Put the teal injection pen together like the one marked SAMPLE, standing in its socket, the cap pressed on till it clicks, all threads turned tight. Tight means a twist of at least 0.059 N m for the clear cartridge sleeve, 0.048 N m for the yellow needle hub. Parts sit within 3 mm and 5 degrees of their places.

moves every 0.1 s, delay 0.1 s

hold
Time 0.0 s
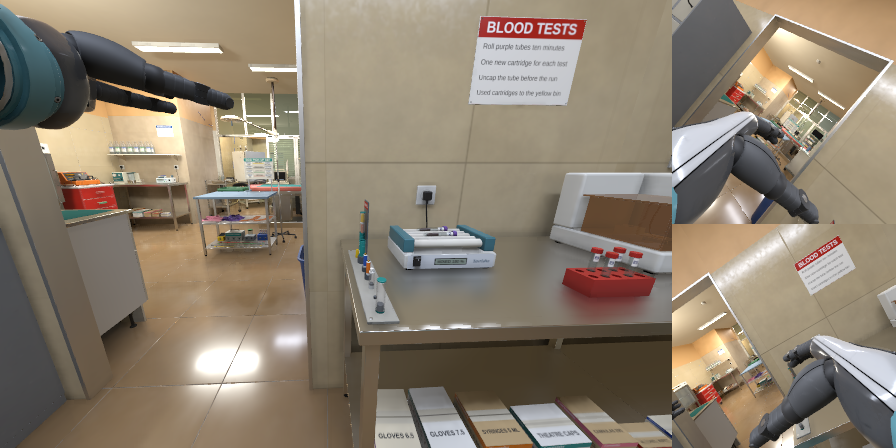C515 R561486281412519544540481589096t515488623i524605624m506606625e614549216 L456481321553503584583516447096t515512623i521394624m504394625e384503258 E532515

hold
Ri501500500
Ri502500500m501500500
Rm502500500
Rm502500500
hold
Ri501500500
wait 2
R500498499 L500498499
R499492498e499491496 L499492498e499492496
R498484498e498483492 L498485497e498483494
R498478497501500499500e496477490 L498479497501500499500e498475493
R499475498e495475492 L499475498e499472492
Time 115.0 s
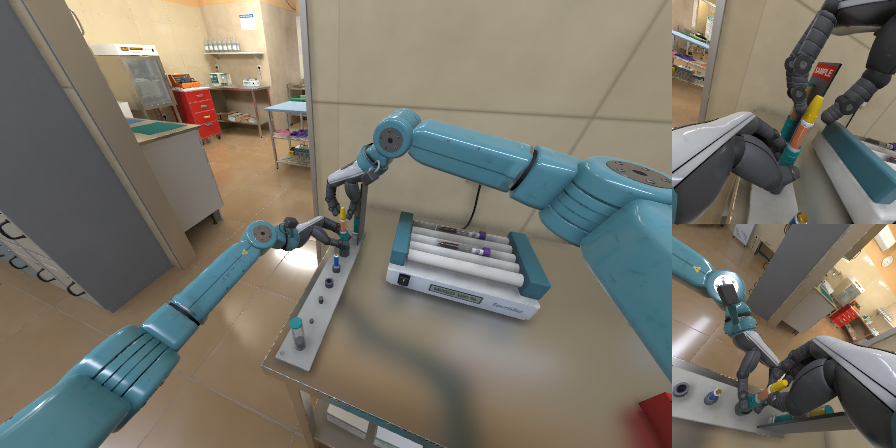C536 R503574364501600500413501549012t515533625i524561626m506560626e577538309 L505597364590542485484500401011t516467624i522443625m504439624e428582281 E490536

R499500499500480501500t500502500i500495500m500494500
R499500500500506500500t500501500i500495500m500494500 Lt499491497i499504498m501507497
R499501500500529499500i500494500m500500499
R500501500500544499500t500504499i499498500m500498499e518484494
R500501500500549500500t501512497i499498499m500495498
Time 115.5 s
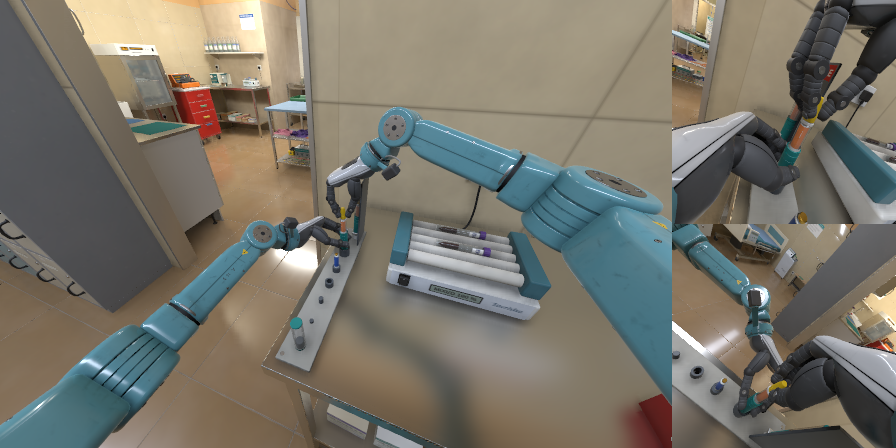C536 R503574364500600500413501550006t515534625i525554626m507556626e579537308 L505597364590542485484500401011t516467624i521442625m505438625e428582281 E490536

R500501500500550500500t502517494i498495497m499491496e500492499
R499501500500552500500t503520493i498492496m499489495
R499501500500555500500
R499500500501557500500t503518493
R499500500500557500500t503516494i498494498m499489495e455486505
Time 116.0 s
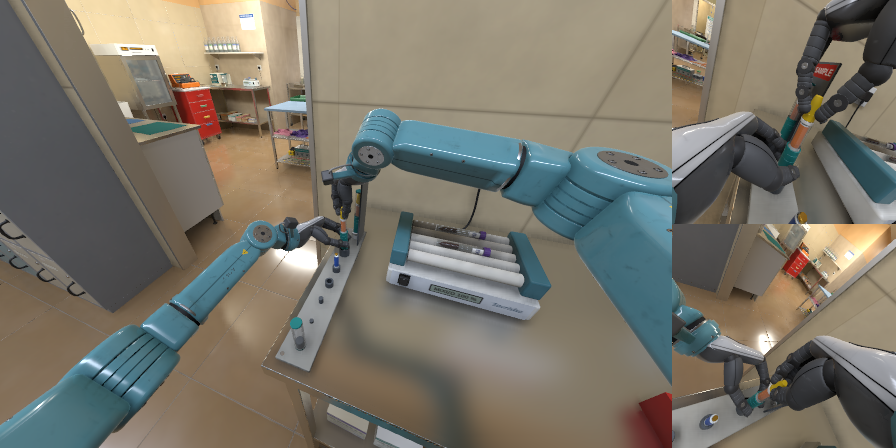C536 R503574364500600500489500599003t514537625i524554625m507557626e570532310 L505597364589542485484500401011t516467624i521442625m505438625e428582281 E490536

R499500500500539500500t502507498i499498499m499495498
R499500499500512499500t502499500i500501500m500499499
R500500499500482499500t503499500i500502500m500500499
R500500500499459500500t503498500i500503500m500501499e535504496
R500501500499446500500t502498500i500503500m500503500
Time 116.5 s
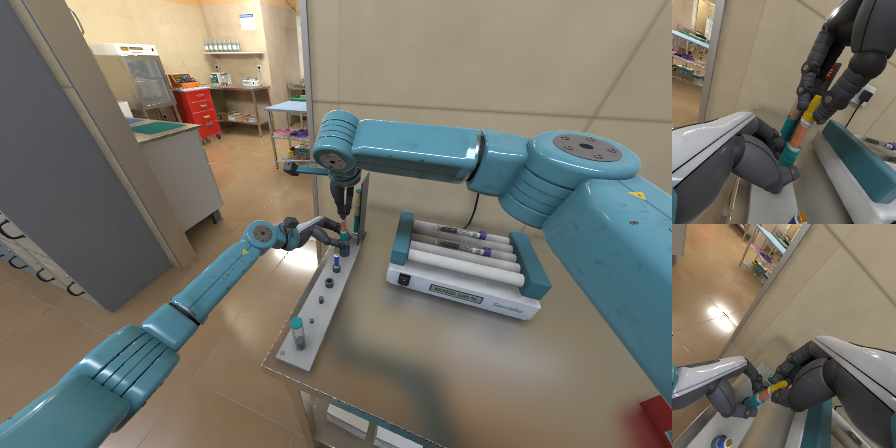C536 R503574364500600500514500599006t513535625i524555625m506557626e569530310 L505597364589542485484500401011t515466624i521442625m505438625e428582281 E490536

R500500500500443500500t501496500i500504500m500505500
R500500500500444501500t501494500i500508500m500507500
R499500500499447501500t501496500i500508500
R499499501500449501500t501507500i500497501m500494500e500513501
R498499501500450501500t500507500i500497501m500494500
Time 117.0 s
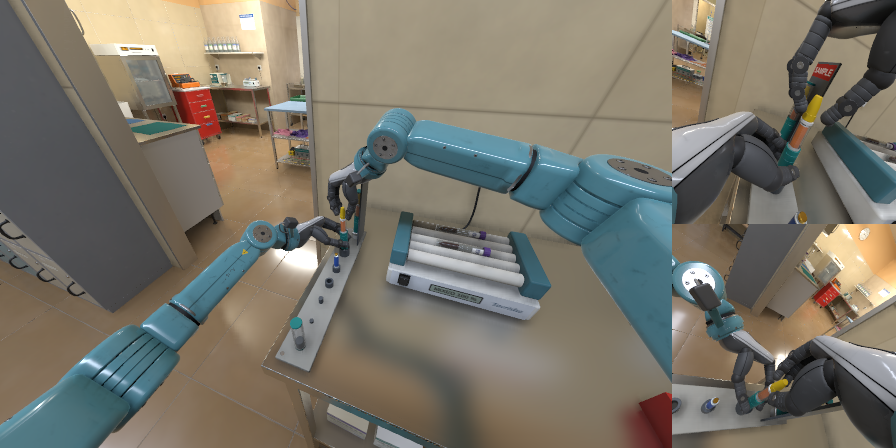C536 R503575364501600499425501567019t515530625i524564625m506564626e579537308 L505597364589542485484500401011t515466624i521442625m505438625e428582281 E490536

R499499500500456501500i499495500m500494499
R499501500500476501500t500504500i499493499m500493499
R499501500500500501500t500501500m500499500
R500500500500525499500i500494500
R500501500500542499500t500504499i500499500m500498499e520485494
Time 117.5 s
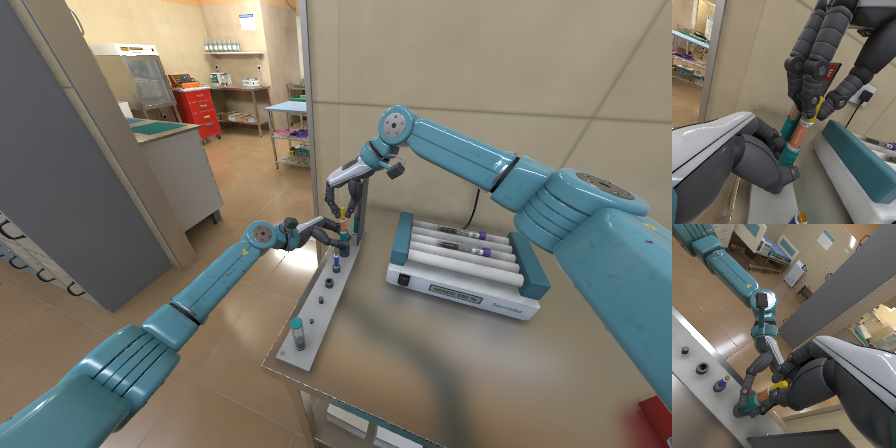C536 R503574364500600500405500532006t515535625i524555626m506557626e576539309 L505597364589542485484500401011t515466624i521442625m505438625e428582281 E490536

R499501500501549500500t501511497i499497498m500493497
R499501500500550500500t502517494i498495497m499490495e502489498
R499501500500551500500t504519493i498493497m499488495
R499500500500554500500
R499500500501557500500t507517494m499487494
